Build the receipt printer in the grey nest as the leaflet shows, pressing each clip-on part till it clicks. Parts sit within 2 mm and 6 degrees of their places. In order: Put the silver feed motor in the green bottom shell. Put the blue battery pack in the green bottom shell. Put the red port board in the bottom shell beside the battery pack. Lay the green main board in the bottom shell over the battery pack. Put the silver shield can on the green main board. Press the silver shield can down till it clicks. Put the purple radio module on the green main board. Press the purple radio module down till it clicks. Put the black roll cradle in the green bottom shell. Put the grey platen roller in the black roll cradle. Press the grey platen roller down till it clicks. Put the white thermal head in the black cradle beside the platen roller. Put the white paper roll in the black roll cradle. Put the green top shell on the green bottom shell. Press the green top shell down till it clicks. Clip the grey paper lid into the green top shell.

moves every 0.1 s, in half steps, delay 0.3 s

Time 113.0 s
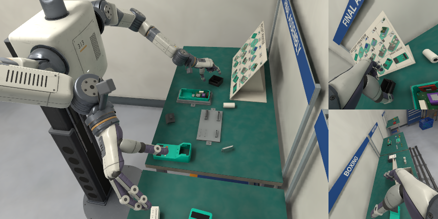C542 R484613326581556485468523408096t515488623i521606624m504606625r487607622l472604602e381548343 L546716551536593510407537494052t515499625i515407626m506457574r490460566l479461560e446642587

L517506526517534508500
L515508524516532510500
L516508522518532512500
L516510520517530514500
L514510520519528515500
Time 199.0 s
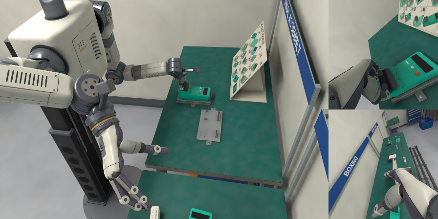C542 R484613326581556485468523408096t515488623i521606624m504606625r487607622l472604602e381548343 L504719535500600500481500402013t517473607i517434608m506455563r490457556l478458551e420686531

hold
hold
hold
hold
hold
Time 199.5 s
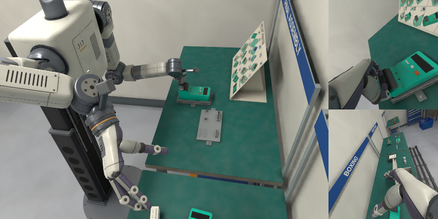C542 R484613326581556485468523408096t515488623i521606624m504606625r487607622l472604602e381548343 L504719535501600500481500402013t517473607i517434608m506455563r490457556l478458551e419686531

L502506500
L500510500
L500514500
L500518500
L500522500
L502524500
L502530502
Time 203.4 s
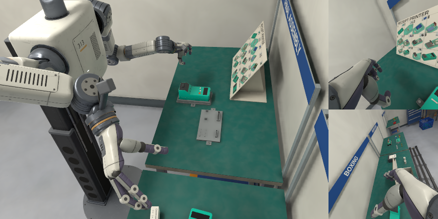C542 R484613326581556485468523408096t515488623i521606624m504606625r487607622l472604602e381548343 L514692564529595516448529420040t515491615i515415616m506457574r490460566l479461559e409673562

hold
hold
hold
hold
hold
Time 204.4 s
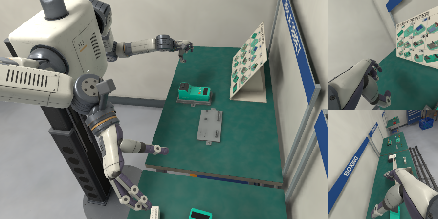C542 R484613326581556485468523408096t515488623i521606624m504606625r487607622l472604602e381548343 L515692567530594516446531421040t515491615i515415616m506457574r490460566l479461559e408672564

hold
hold
hold
hold
hold
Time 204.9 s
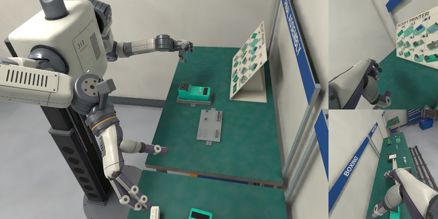C542 R484613326581556485468523408096t515488623i521606624m504606625r487607622l472604602e381548343 L515692567530594516446531421040t515491615i515415616m506457574r490460566l479461559e409672564

done
